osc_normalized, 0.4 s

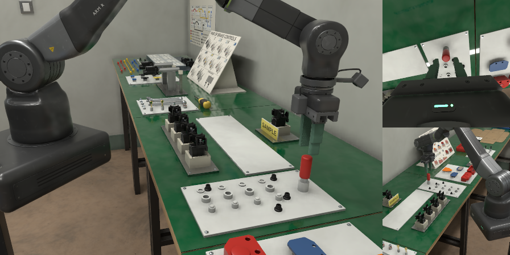R 302 -602 114, 0 0 -100, -78 -63 0, 36. Base. Camera -393 -739 406, 79 50 -35, 54 -84 0

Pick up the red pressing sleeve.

[0.001, -0.004, -0.262, 0.000, 0.000, 0.000, 0.34, 0.000, 0.000, 0.000]
